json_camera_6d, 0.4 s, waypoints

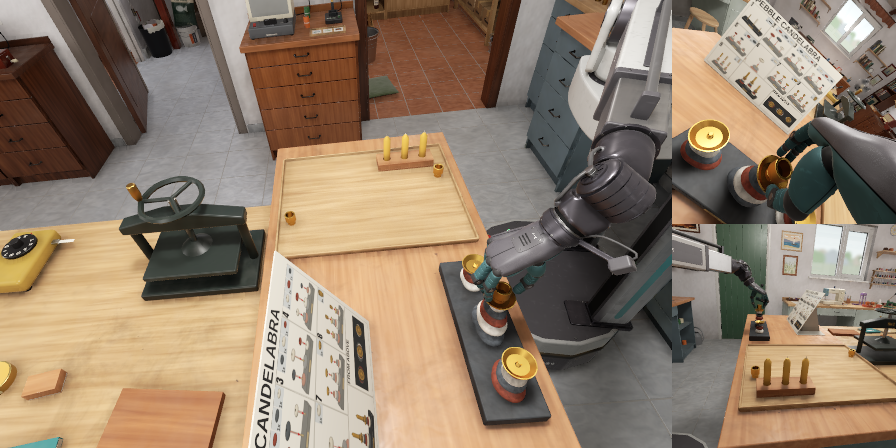R 291 115 641, 9 68 72, -99 11 3, 39, tips 15 20 121, 24 74 123, 7 74 123, -8 30 74, -18 31 65. Base. Camera 1532, -9 -69 -72
{"arm": {"position": [0.291, 0.115, 0.641], "rotation": [0.061, 0.721, -0.690, -0.994, 0.108, 0.025], "gripper": 0.039, "thumb": [0.015, 0.020, 0.121], "index": [0.024, 0.074, 0.123], "middle": [0.007, 0.074, 0.123], "ring": [-0.008, 0.030, 0.074], "little": [-0.018, 0.031, 0.065]}, "base": [0.000, 0.000, 0.000]}

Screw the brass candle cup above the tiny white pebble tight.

{"arm": {"position": [0.291, 0.115, 0.640], "rotation": [0.787, 0.394, -0.475, -0.610, 0.614, -0.502], "gripper": 0.038, "thumb": [0.015, 0.020, 0.122], "index": [0.024, 0.075, 0.123], "middle": [0.007, 0.075, 0.123], "ring": [-0.008, 0.031, 0.077], "little": [-0.018, 0.032, 0.070]}, "base": [0.000, 0.000, 0.000]}
